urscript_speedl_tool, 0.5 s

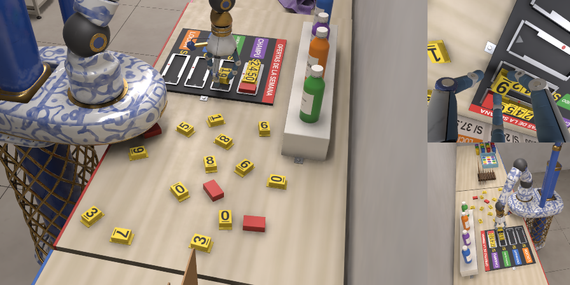R 19 877 1246, -1 100 -1, 29 1 96, 47, tips 0 -39 147, 25 11 149, -26 12 149. Base. Camera 945, 0 68 73, 100 0 0

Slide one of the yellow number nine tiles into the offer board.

speedl(in_tool([0.005, 0.009, 0.012, -0.01, -0.01, -0.09]), a=5)
rq_move(197)
set_thumb([0.000, 0.000, 0.000])
set_index([0.000, 0.000, 0.000])
set_middle([0.000, 0.000, 0.000])
set_base([0.000, 0.000, 0.000])
